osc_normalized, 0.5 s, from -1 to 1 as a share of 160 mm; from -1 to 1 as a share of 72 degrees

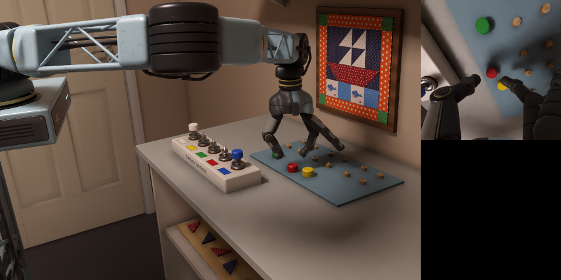R 753 16 71, 0 0 -100, 99 -16 0, 43, tips 0 -34 176, 30 124 157, 0 32 178, -30 124 157. Base. Camera 351 -1066 541, 15 93 -35, 98 -19 -8

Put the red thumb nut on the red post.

[0.008, -0.001, -0.040, 0.000, 0.000, 0.000, 0.42, 0.000, 0.000, 0.000, 0.000, 0.000, 0.000, 0.000, 0.000, 0.000, 0.000, 0.000, 0.000, 0.000, 0.000, 0.000]
